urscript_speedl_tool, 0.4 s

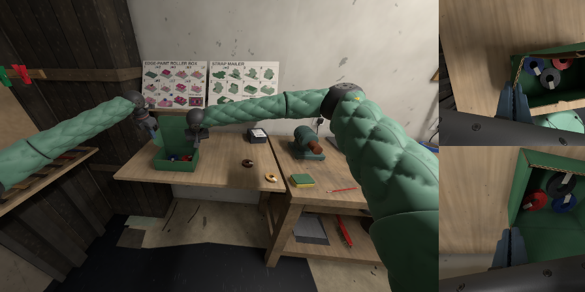R -119 402 678, -12 87 48, -95 4 -30, 2. L -356 369 702, 9 97 24, 88 4 -47, 2. Base. Head -8 31. Camera 540, 0 52 85, 100 0 0

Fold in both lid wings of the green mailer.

speedl(in_tool([-0.005, 0.040, 0.003, 0.30, 0.00, 0.64]), a=5) # right
rq_move(247) # right
speedl(in_tool([0.007, 0.036, -0.001, 0.11, -0.01, -0.68]), a=5) # left
rq_move(247) # left
set_base([0.000, 0.000, 0.000])
set_head([0.00, 0.00])
